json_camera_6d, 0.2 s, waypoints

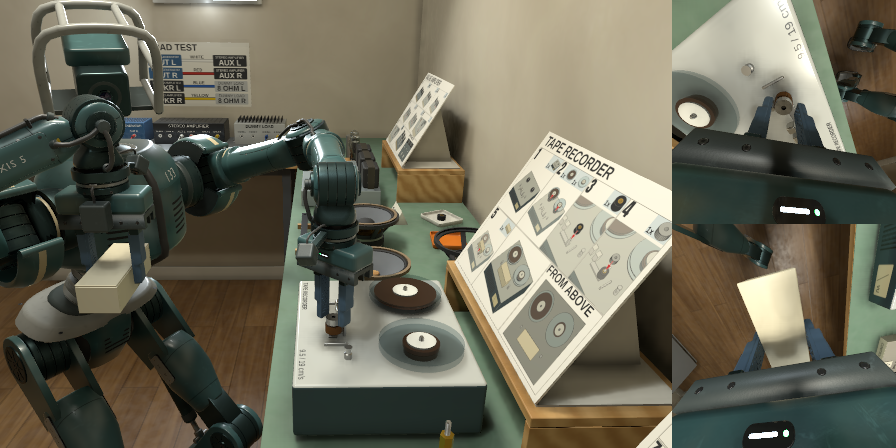R -303 68 745, -1 93 36, 100 0 3, 51. L -4 138 837, -1 93 36, -77 -23 59, 32. Base. Camera 561, 1 -93 -35
{"right": {"position": [-0.303, 0.068, 0.745], "rotation": [-0.029, -0.355, 0.934, 1.000, -0.002, 0.031], "gripper": 0.051}, "left": {"position": [-0.004, 0.138, 0.837], "rotation": [-0.633, 0.267, -0.726, -0.774, -0.235, 0.588], "gripper": 0.032}, "base": [0.000, 0.000, 0.000]}

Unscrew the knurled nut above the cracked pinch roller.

{"right": {"position": [-0.303, 0.067, 0.745], "rotation": [-0.043, -0.359, 0.932, 0.999, -0.011, 0.042], "gripper": 0.041}, "left": {"position": [-0.003, 0.138, 0.837], "rotation": [-1.000, -0.014, 0.003, 0.008, -0.355, 0.935], "gripper": 0.032}, "base": [0.000, 0.000, 0.000]}
